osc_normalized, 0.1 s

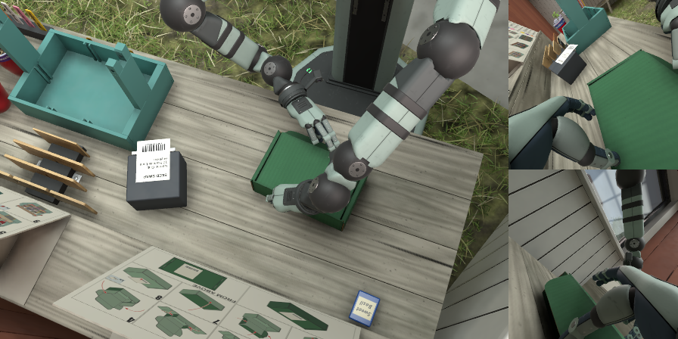R 431 31 67, 49 58 -65, 43 49 76, 81, tips 15 -12 102, 20 89 104, 5 90 106, -8 34 55. L 576 12 75, -16 13 -98, -19 97 16, 63, tips 13 -3 105, 19 -78 106, 6 -79 105, -8 -35 50. Base. Camera 880 149 1111, -30 -22 -93, -36 93 -10

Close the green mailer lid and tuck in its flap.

[0.001, 0.002, -0.001, 0.000, 0.000, 0.000, -1.00, 0.000, 0.000, 0.000, 0.000, 0.000, 0.000, 0.000, 0.000, 0.000, 0.000, 0.000, 0.000, 0.000, 0.000, 0.000, 0.000, 0.000, 0.000, -0.65, 0.000, 0.007, 0.003, 0.000, 0.000, 0.000, 0.000, 0.000, 0.000, 0.000, 0.000, 0.000, 0.000, 0.000, 0.000]
